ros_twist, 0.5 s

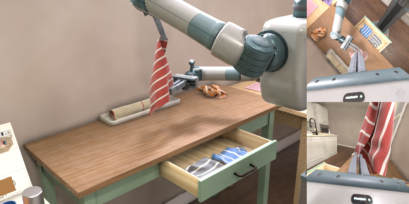R 649 77 1072, -25 97 -7, 97 25 -1, 8. L 674 85 1326, -20 -28 -94, -81 58 0, 2. Base. Camera -589 1182 1622, 73 -59 -34, -64 -77 -4

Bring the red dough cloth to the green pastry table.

right_twist: {linear: {x: 0.000, y: 0.001, z: 0.000}, angular: {x: 0.00, y: 0.00, z: 0.00}}
right_gripper: {position: 0.003}
left_twist: {linear: {x: 0.000, y: 0.000, z: 0.000}, angular: {x: 0.00, y: 0.00, z: 0.00}}
left_gripper: {position: 0.001}
cmd_vel: {linear: {x: 0.000, y: 0.000}, angular: {z: 0.000}}
